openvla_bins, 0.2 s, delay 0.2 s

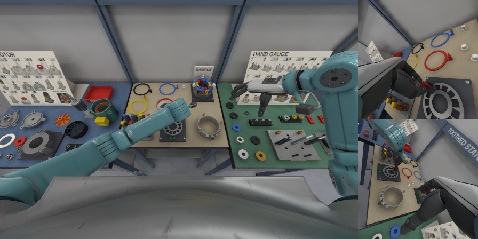R 253 -54 453, 0 51 86, -71 -61 36, 96, tips 15 -12 123, 21 106 124, 4 106 125. L -66 -17 628, -1 48 88, 70 63 -33, 7, tips 15 -31 124, 16 -62 126, 7 -44 63. Base. Camera 613, 0 -51 -86

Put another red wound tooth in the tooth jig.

128 128 128 128 128 128 255 128 128 128 128 128 128 128 128 128 95 125 133 125 158 178 51 128 128 128 128 128 128 128 128 132 128 128 128
